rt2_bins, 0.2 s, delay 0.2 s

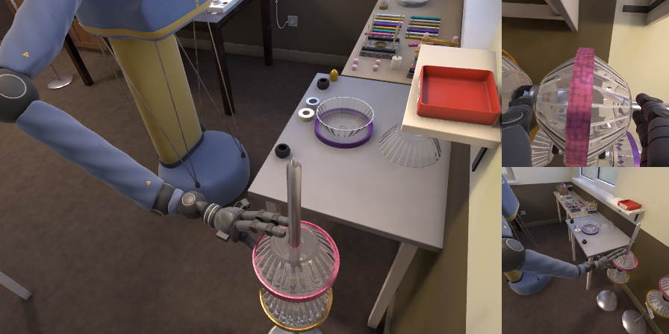R 874 -626 805, 100 1 -4, 4 1 100, 152, tips 0 -93 177, 15 90 178, -15 90 179. Base. Camera 1082 -972 1500, -42 56 -71, 85 51 -10

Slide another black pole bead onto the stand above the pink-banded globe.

0 117 127 128 128 128 128 0 128 128 128 128 128 128 128 128 128 128 128 128
